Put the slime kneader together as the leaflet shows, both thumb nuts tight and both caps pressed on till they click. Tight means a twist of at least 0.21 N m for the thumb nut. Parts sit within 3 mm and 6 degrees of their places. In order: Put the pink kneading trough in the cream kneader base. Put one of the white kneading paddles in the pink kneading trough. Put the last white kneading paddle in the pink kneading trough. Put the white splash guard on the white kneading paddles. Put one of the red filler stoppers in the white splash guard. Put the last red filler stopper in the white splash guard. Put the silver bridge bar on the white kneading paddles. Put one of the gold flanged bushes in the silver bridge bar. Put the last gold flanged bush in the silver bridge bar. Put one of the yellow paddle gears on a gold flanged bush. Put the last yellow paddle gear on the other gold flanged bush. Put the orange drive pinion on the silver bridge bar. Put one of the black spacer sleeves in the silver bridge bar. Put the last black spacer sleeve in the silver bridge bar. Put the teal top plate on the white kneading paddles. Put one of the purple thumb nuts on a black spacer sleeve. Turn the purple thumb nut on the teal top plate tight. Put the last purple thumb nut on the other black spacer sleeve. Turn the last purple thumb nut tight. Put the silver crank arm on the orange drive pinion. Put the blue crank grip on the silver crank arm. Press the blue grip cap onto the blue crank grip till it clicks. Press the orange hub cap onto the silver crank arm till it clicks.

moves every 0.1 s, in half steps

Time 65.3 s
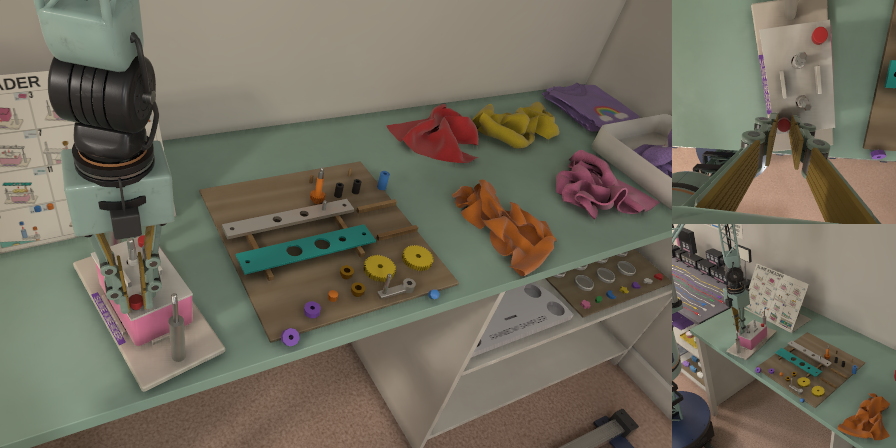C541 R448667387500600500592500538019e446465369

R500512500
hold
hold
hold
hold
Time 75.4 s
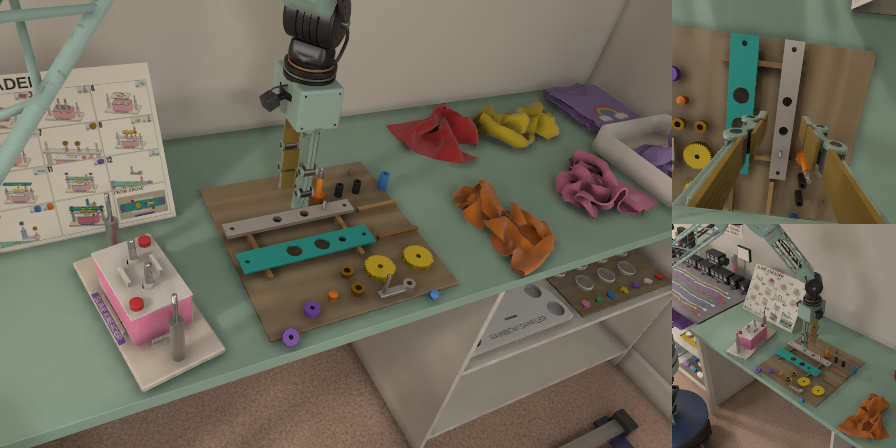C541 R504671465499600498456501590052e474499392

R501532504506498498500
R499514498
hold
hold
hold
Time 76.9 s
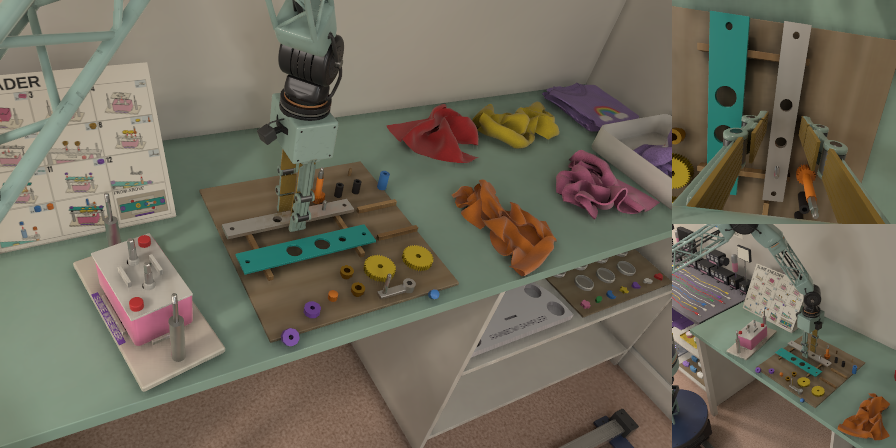C541 R504686465500600500456500590052e476508398

hold
R500500500500500500460
R500500500500500500460
R500500500500500500460
hold
R500500500500500500460
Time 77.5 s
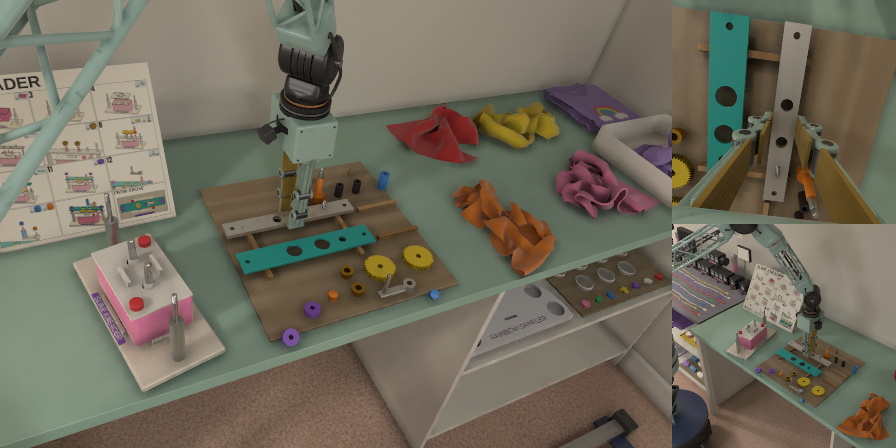C541 R504685465500600500456500590035e476508398

hold
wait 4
R500488500
R499470498500502500500
R493440492500510500500
R483416483500520500500
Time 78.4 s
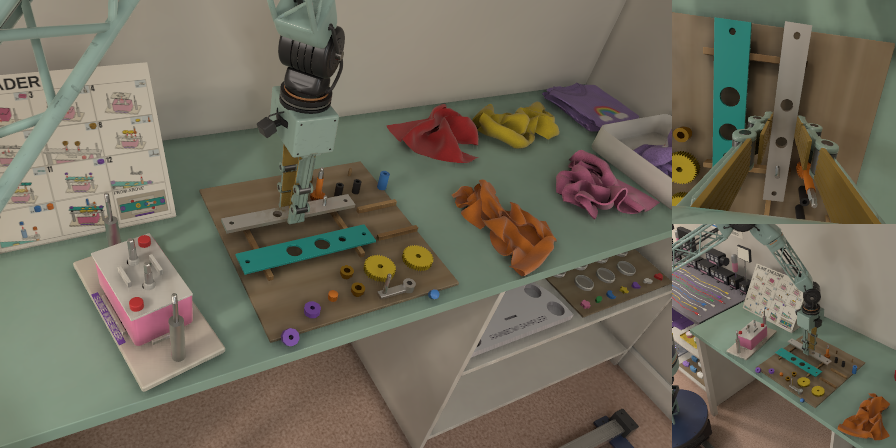C541 R503680465500600501459499591035e475504395

R463402460498534501500
R446400442498546501500
R428410425496554501500
R420424415496558501500
R416440408495560504500
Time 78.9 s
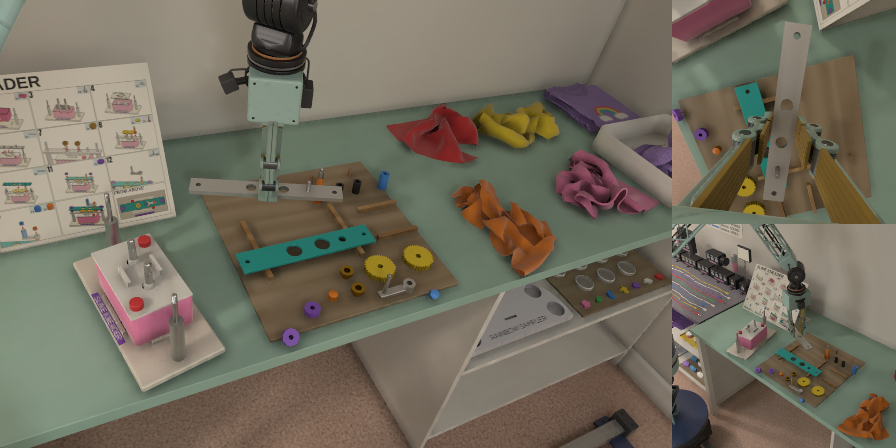C541 R489657450501600503499497600035e463479379

R412448405495560504500
R410456404493558505500
R407464403493558505500
R406472401495558504500
R406478399495558504500
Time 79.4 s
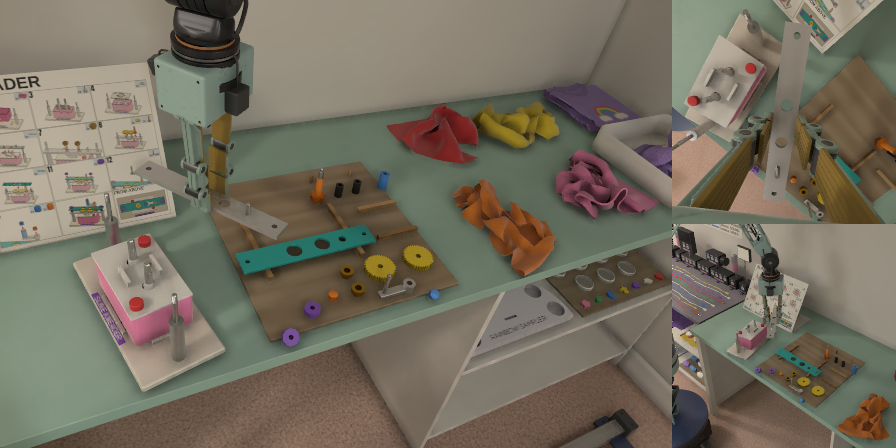C541 R466646425501600502550497587035e449462363

R412486405495556504500
R420494413495550504500
R434504429495538504500
R449510445495524504500
R470516466
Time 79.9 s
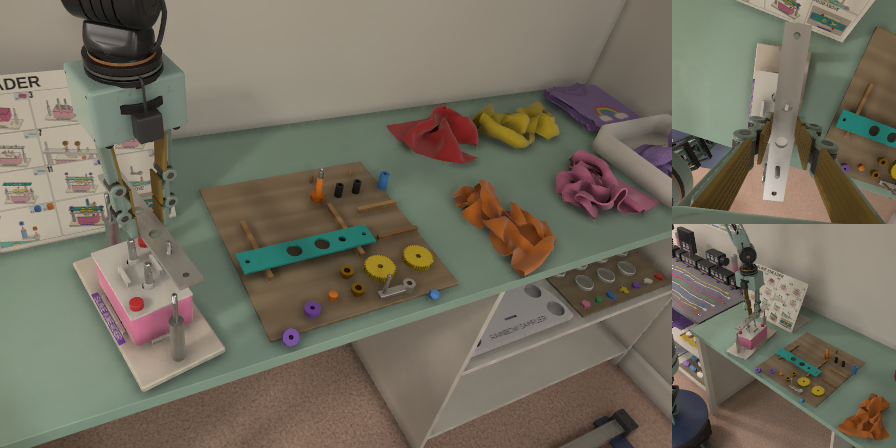C541 R448645405501600502579498561035e438454353

R485516484495504504500
R496512495
hold
hold
hold
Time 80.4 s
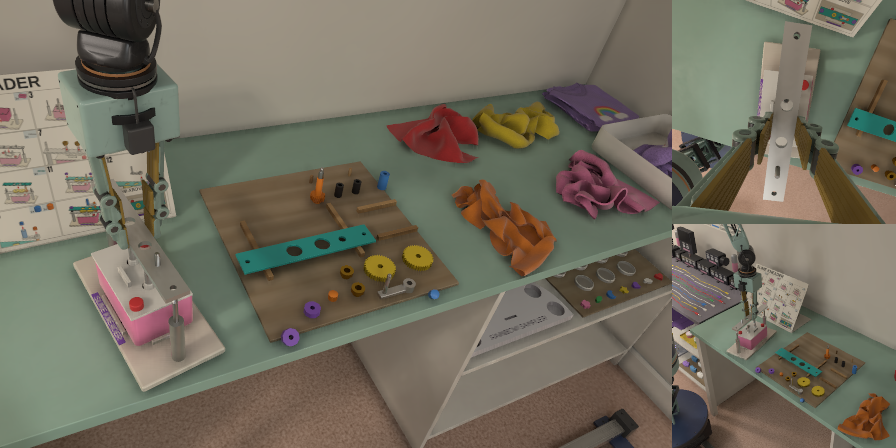C541 R446648403500600500580501560035e438456356

R500504500502500499500
R500510500
R500514500
R500516500
R500524500
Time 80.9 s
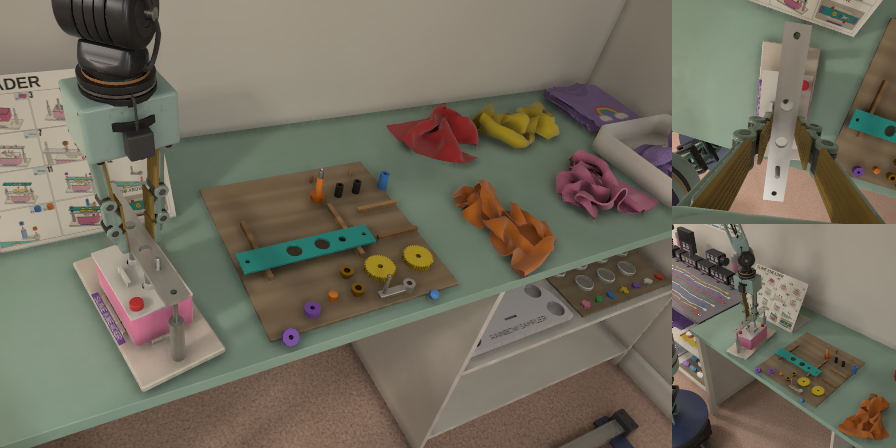C541 R446651403500600500580500560035e438457358

R500532500
R500540500
R500542500
R500544500
R500542500
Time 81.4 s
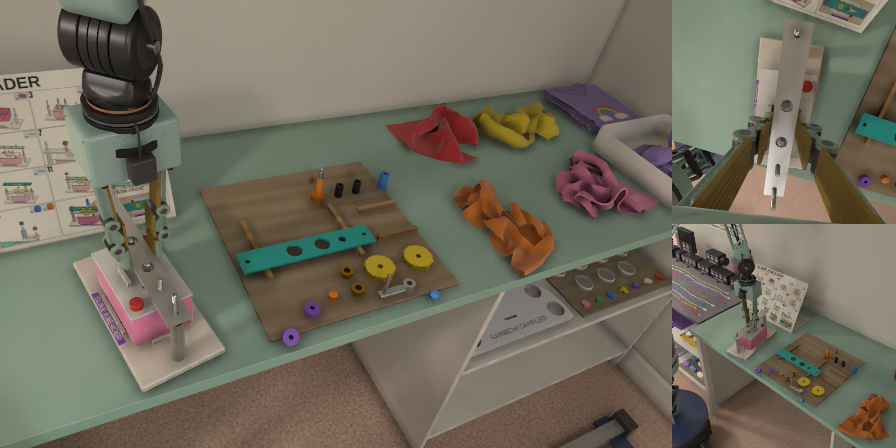C541 R446660403500600501580500560035e440463367

R500530500
R500516500
hold
R498504501
hold
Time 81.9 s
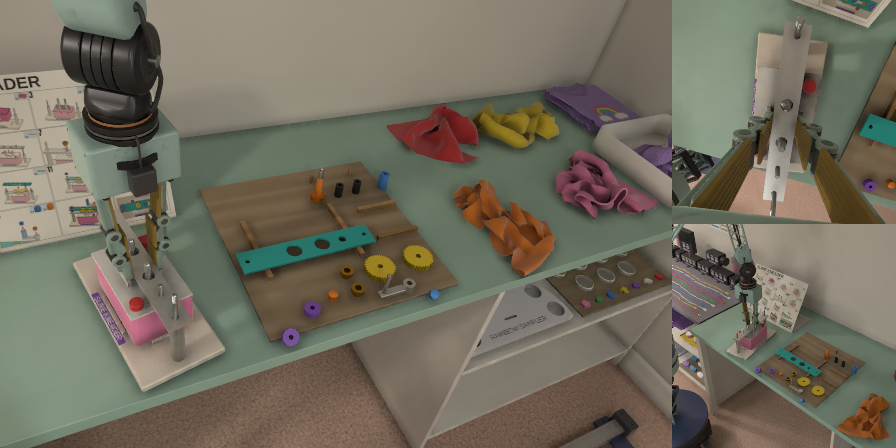C541 R446664403500600500580500560035e440467371

hold
R499502503
R499502503501500502511
R499502503
R499502503
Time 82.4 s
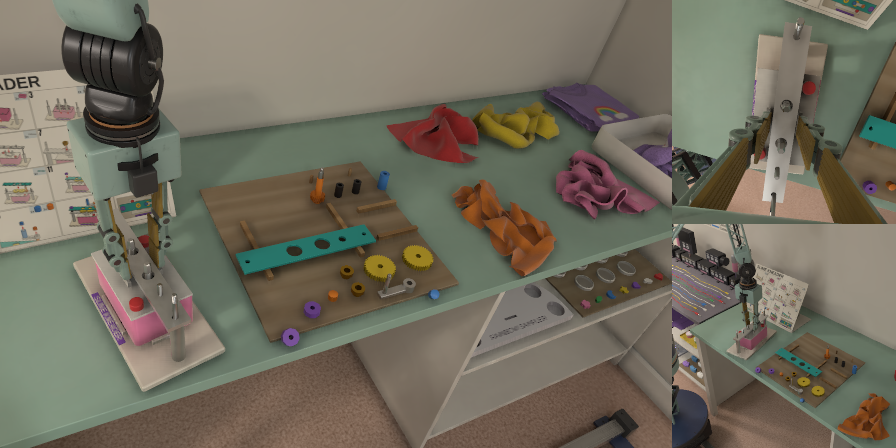C541 R446665404499600501580500560046e440467371

hold
R500498500
R500488500
R500474500
R500454500
